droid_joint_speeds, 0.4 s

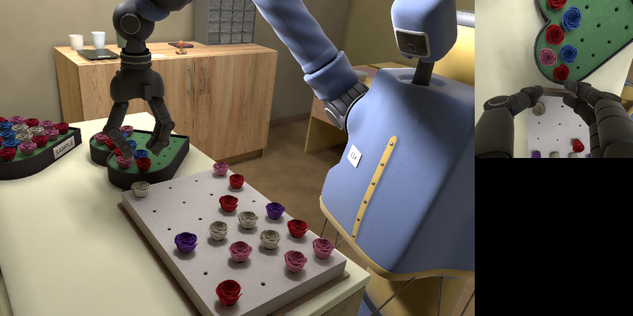R joints 141 18 -124 101 -67 45 -33, 717 -47 894, -1 -1 -100, -94 -35 1, 36, tips 0 -30 177, 15 28 178, -15 28 178. Torso joints 305. Base. Camera 751 730 1256, -28 -85 -44, -96 28 8

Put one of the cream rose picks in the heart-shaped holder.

[-0.10, -0.24, 0.09, -0.18, 0.04, 0.03, 0.13, 0.76, 0.000, 0.000, 0.000, 0.000, 0.000, 0.000, 0.000, 0.000, 0.000, 0.001, 0.000, 0.000, -0.002]
